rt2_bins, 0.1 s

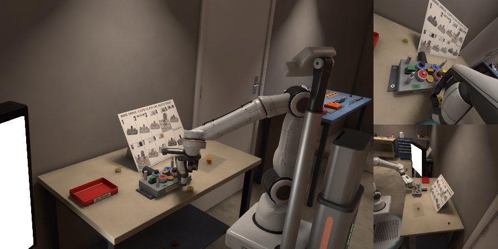R 432 168 57, -1 0 -100, 71 -70 -1, 3, tips 24 48 154, 26 81 157, 9 63 89, -14 60 80, -31 59 72. Base. Camera -326 1218 794, 55 -77 -34, -80 -60 6

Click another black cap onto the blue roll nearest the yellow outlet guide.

0 134 125 134 129 128 150 255 128 128 128 128 128 128 128 128 128 128 128 128 128 128 128 128 128 128
